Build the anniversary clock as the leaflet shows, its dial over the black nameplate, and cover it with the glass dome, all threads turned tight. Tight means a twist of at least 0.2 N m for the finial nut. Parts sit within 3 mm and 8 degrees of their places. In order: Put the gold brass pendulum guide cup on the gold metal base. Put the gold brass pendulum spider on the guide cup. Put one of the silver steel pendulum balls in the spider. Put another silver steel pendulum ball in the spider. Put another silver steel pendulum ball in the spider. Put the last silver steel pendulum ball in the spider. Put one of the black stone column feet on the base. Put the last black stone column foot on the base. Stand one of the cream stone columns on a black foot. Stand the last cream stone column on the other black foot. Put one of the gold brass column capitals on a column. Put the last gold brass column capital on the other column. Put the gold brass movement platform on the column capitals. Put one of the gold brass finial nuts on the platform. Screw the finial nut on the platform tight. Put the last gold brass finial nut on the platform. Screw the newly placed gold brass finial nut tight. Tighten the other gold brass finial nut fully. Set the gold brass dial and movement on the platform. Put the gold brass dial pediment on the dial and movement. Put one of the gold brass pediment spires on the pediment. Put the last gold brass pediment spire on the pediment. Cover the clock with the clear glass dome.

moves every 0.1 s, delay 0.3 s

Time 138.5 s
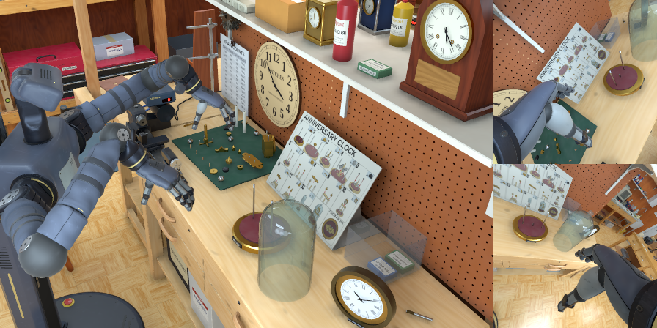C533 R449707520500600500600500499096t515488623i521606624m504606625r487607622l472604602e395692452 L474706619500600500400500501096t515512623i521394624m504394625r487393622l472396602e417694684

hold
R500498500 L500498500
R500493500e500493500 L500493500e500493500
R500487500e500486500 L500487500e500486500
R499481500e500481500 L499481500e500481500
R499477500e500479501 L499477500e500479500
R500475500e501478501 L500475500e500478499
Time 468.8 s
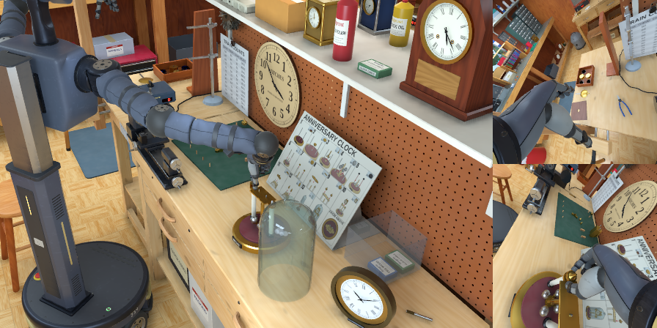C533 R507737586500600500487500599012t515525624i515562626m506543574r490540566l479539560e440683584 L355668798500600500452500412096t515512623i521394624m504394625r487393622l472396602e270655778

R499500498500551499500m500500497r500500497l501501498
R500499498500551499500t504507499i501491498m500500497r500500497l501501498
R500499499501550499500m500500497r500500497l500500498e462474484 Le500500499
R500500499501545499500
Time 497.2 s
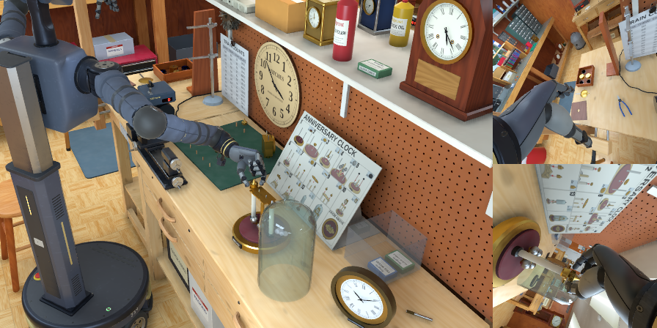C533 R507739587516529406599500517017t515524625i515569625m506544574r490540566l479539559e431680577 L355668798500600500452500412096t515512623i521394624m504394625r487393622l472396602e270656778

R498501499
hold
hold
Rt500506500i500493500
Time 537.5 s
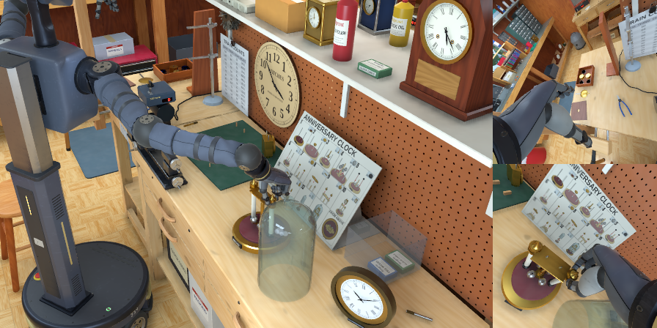C533 R520738564500600500579500562009t515530624i516564625m506544571r490540563l479539557e431688578 L355668798500600500452500412096t515512623i521394624m504394625r487393622l472396602e270656778

R500499500500537499500t501515496m500500497r500500497l500500498
R500500500501536500500
R500500499501535500500m500500497r499501497l500500498
R500499499500533499500
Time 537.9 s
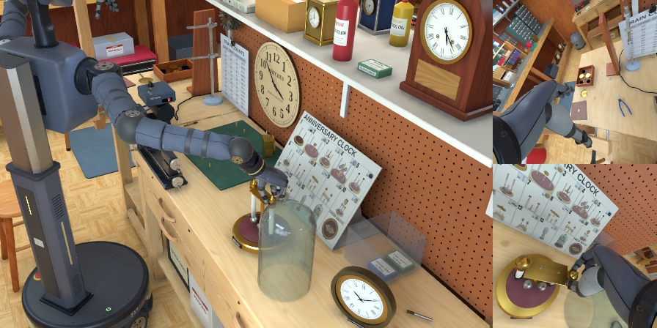C533 R520738564500600499598500522009t515530624i516564625m507544568r491540560l479540554e421681571 L354668798500600500452500412096t515512623i521394624m504394625r487393622l472396602e270656778

R500499499500532499500e518455519
R501499499501532500500t502514496m500501498r500501499l500501499
R501500499501534500500
R500500499500536500500
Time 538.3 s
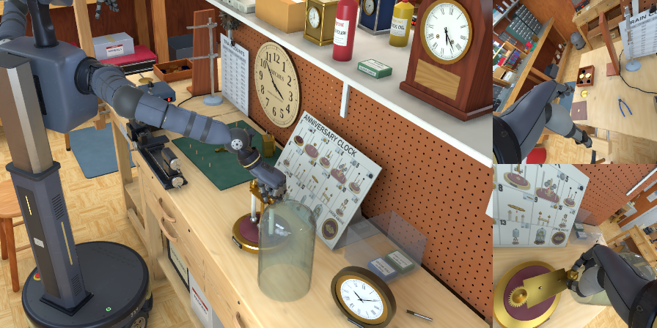C533 R520738564500600499596500471009t515530624i516564625m507544565r490541557l479540552e421663573 L355668798500600500452500412096t515512623i521394624m504394625r487393622l472396602e270656778

R500499499500540500500r500502499l500501499
R500499499500545500500
R500499498500549500500
R500499498500551500500
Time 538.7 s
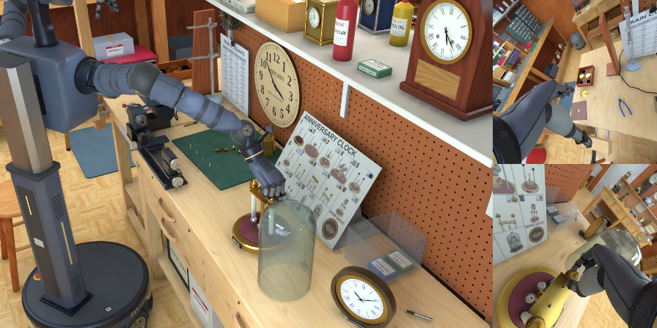C533 R520738564500600500569500427009t515530625i516564625m507545563r490542556l478541551e431650583 L355668798500600500452500412096t515512623i521394624m504394625r487393622l472396602e270656778

R500499499500550500500
R500499499500549500500
R499499499500539500500
R498499499500520500500
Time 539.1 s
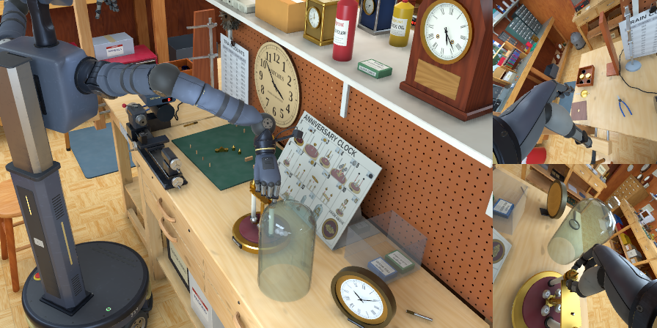C533 R520738564501600500493500400010t514529625i516563625m507545563r490543556l478542551e447658594 L355668798500600500452500412096t515512623i521394624m504394625r487393622l472396602e270656778

hold
R499499499
hold
hold
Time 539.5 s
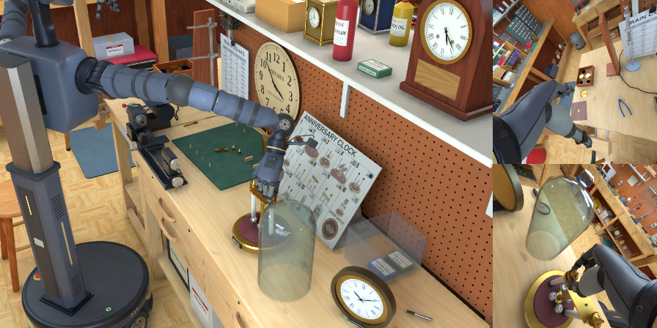C533 R520738564501600500458500409010t514529625i516563625m507545563r490543556l478542551e453666600 L355668798500600500452500412096t515512623i521394624m504394625r487393622l472396602e270656778

Rt502509498i501494499
R499499499t500501500i500499500
Rt500499500i500501500
Rt500498500i500503500
Rt500498500
hold
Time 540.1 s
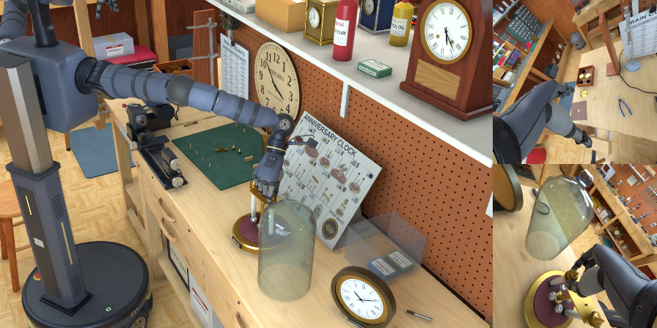C533 R520738564501600499458500409011t515529625i516564625m507545563r490543556l478542551e453666600 L355668798500600500452500412096t515512623i521394624m504394625r487393622l472396602e270656778

Ri500500499
Rt500500499
hold
Ri500500501
R500500500500491500500i500500501
R500500500500472500500
